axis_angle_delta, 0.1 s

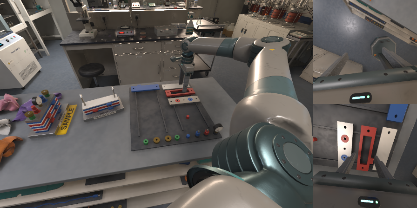R 524 -674 70, 0 0 -100, 83 -56 0, 69. L 385 377 381, -1 0 -100, 0 -100 0, 128. Base. Head -43 42. Camera 115 -58 576, 54 -51 -68, -69 -73 0

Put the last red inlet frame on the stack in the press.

right position: 0.0 0.0 -0.3
left position: 0.0 0.0 0.0
base: 0.0 0.0 0.0
head: 0.1 0.0
